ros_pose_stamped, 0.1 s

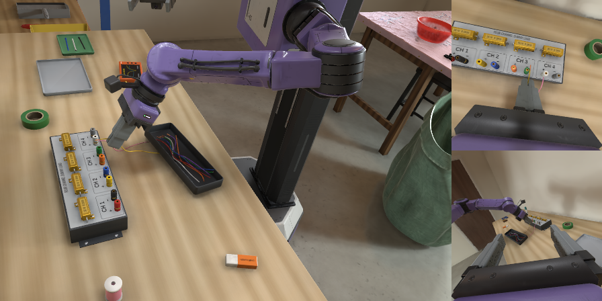R 445 -46 225, 32 94 -7, 93 -33 -15, 94. L 569 359 71, 51 8 -86, 16 -99 0, 1. Camera 605 1040 630, -32 -71 -63, -95 28 16
right_pose: {position: {x: 0.4445, y: -0.0465, z: 0.2255}, orientation: {x: -0.624, y: -0.381, z: -0.524, w: 0.436}}
right_gripper: {position: 0.0940}
left_pose: {position: {x: 0.5688, y: 0.3595, z: 0.0705}, orientation: {x: -0.961, y: -0.078, z: -0.266, w: 0.022}}
left_gripper: {position: 0.0008}

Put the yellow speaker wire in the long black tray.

right_pose: {position: {x: 0.4453, y: -0.0466, z: 0.2250}, orientation: {x: -0.625, y: -0.381, z: -0.524, w: 0.437}}
left_pose: {position: {x: 0.6067, y: 0.3566, z: 0.0934}, orientation: {x: -0.961, y: -0.077, z: -0.265, w: 0.022}}
left_gripper: {position: 0.0029}
